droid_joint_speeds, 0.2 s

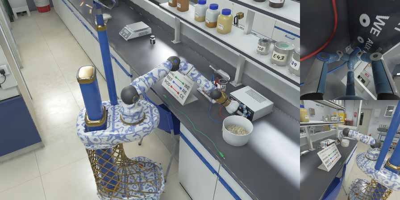R joints -36 71 -51 84 -45 -10 104, 777 -24 864, 75 -28 -60, 53 -28 80, 0, tips 0 -8 134, 5 3 130, -7 7 134. Torso joints 536. Base. Camera 119 -1221 2022, 3 78 -62, 100 -8 -5

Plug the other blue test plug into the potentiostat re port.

[0.08, -0.02, 0.10, -0.11, -0.07, 0.09, -0.01, 1.00, 0.000, 0.000, 0.000, 0.000, 0.000, 0.000, 0.000, 0.000, 0.000, 0.000, 0.000, 0.000, 0.00]
